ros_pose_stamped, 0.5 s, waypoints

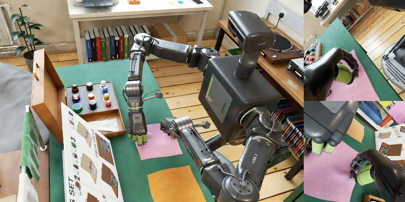R 425 7 793, -1 3 -100, 12 99 3, 7, tips 16 39 120, 23 63 124, 6 60 122, -10 40 64, -21 39 58. L 288 22 794, 0 -2 -100, 12 99 -2, 2, tips 17 -42 119, 22 -58 123, 6 -60 122, -9 -41 63, -21 -39 57. Base. Camera 633 610 1635, -27 -67 -69, -95 30 8
right_pose: {position: {x: 0.4249, y: 0.0067, z: 0.7927}, orientation: {x: -0.058, y: -0.998, z: -0.013, w: 0.007}}
right_gripper: {position: 0.0071}
right_thumb: {thumb_x: 0.0162, thumb_y: 0.0394, thumb_z: 0.1205}
right_index: {index_x: 0.0228, index_y: 0.0629, index_z: 0.1237}
right_middle: {middle_x: 0.0058, middle_y: 0.0601, middle_z: 0.1223}
right_ring: {ring_x: -0.0098, ring_y: 0.0397, ring_z: 0.0642}
right_little: {little_x: -0.0211, little_y: 0.0393, little_z: 0.0576}
left_pose: {position: {x: 0.2883, y: 0.0221, z: 0.7941}, orientation: {x: -0.059, y: -0.998, z: 0.009, w: 0.001}}
left_gripper: {position: 0.0019}
left_thumb: {thumb_x: 0.0166, thumb_y: -0.0421, thumb_z: 0.1193}
left_index: {index_x: 0.0222, index_y: -0.0578, index_z: 0.1229}
left_middle: {middle_x: 0.0062, middle_y: -0.0603, middle_z: 0.1219}
left_ring: {ring_x: -0.0094, ring_y: -0.0406, ring_z: 0.0632}
left_little: {little_x: -0.0206, little_y: -0.0390, little_z: 0.0567}
base: {forward: 0.0000, left: 0.0000, turn_left: 0.000}

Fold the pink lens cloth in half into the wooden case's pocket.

right_pose: {position: {x: 0.4249, y: 0.0069, z: 0.7930}, orientation: {x: -0.061, y: -0.998, z: -0.015, w: 0.007}}
right_gripper: {position: 0.0337}
right_thumb: {thumb_x: 0.0144, thumb_y: 0.0213, thumb_z: 0.1245}
right_index: {index_x: 0.0240, index_y: 0.0696, index_z: 0.1258}
right_middle: {middle_x: 0.0064, middle_y: 0.0695, middle_z: 0.1254}
right_ring: {ring_x: -0.0099, ring_y: 0.0399, ring_z: 0.0666}
right_little: {little_x: -0.0215, little_y: 0.0393, little_z: 0.0596}
left_pose: {position: {x: 0.2876, y: 0.0224, z: 0.7943}, orientation: {x: -0.059, y: -0.998, z: 0.010, w: 0.001}}
left_gripper: {position: 0.0310}
left_thumb: {thumb_x: 0.0151, thumb_y: -0.0235, thumb_z: 0.1248}
left_index: {index_x: 0.0238, index_y: -0.0693, index_z: 0.1257}
left_middle: {middle_x: 0.0062, middle_y: -0.0694, middle_z: 0.1250}
left_ring: {ring_x: -0.0104, ring_y: -0.0406, ring_z: 0.0652}
left_little: {little_x: -0.0206, little_y: -0.0390, little_z: 0.0587}
base: {forward: -0.0001, left: -0.0001, turn_left: 0.000}
